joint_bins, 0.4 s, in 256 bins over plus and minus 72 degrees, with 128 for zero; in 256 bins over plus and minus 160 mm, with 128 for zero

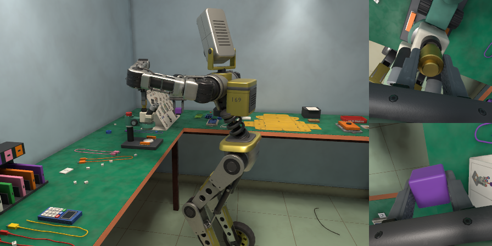R joints 80 53 -79 112 86 -95 128, 412 -219 150, 0 0 -100, 94 33 0, 41. L joints 102 25 -87 89 99 -98 -89, 466 84 256, 3 1 -100, 44 -90 0, 30. Torso joints 358. Base. Camera -432 1324 540, 45 -86 -26, -89 -46 -1

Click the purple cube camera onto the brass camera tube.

128 128 128 128 128 128 128 72 126 128 127 129 127 129 128 1 128 128 128 128
